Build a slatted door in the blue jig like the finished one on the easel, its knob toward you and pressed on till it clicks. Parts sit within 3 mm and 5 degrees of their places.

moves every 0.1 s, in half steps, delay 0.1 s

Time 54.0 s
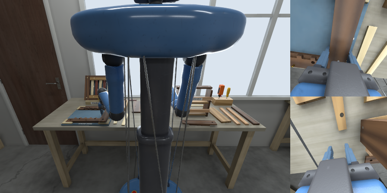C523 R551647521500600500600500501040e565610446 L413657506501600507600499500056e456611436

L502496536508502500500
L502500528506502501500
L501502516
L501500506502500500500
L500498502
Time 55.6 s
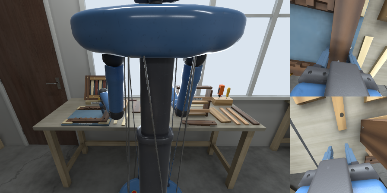C523 R551647521500600500600500501040e565610446 L414659514500599512600500500056e455611439

L498504500494500499500
L496506501
L496506501
L498504500
hold
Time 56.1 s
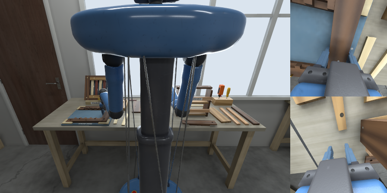C523 R551647521500600500600500501040e565610446 L413661514500600509600500500056e454611441

L500500498
hold
hold
L500500500498500500510
L500500500498500500507
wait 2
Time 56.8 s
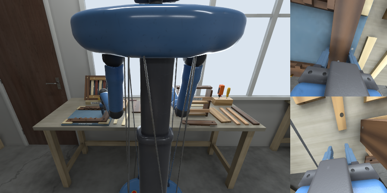C523 R551647521500600500600500501040e565610446 L413661514500600508600500500056e454611441

hold
hold
L500494500
L500486500
L503468497
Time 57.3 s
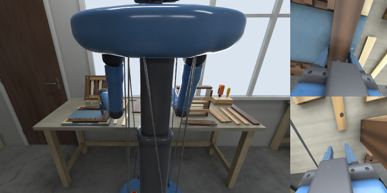C523 R551647521500600500600500501040e565610446 L413660514500600508600500500063e454611441

L509446494
L527440482498498500500
L554450466496496499500
L576468453494496499500
L588484444492496500500
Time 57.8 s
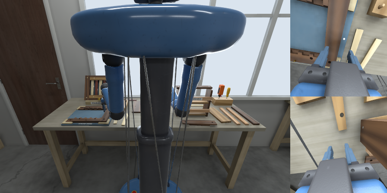C523 R550647521500600500600500501040e565610446 L421647509500600506600500502063e456611438

L581498448492496500500
L560510463494496499500
L534518478496498499500
L512518491498498498500
L502512498
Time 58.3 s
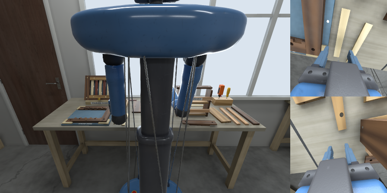C523 R551647521500600500600500501040e565610446 L437648499499600501600501505063e462611426

L500506500
hold
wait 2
L500500500500500500480
hold
hold
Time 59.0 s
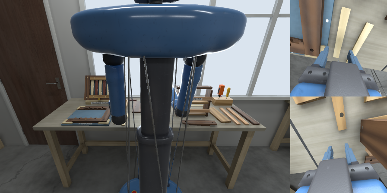C523 R551647521500600500600500501040e565610446 L437650499500600501600500506063e462611425

hold
hold
hold
hold
L500510500
L500522500
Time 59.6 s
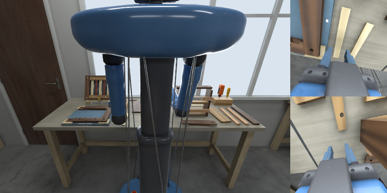C523 R551647521500600500600500501040e565610446 L437650499500600501600500506043e462611425

L500536498498502500500
L500544498
L500544500
L500538500
L500526500
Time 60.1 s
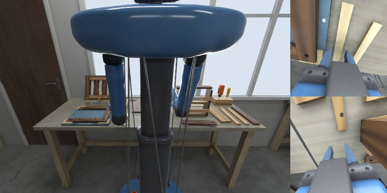C523 R551647521500600500600500501040e565610446 L437659499500600500600500505043e462611424

L500516500
hold
hold
hold
L500500500500500500460
L500500500500500498460
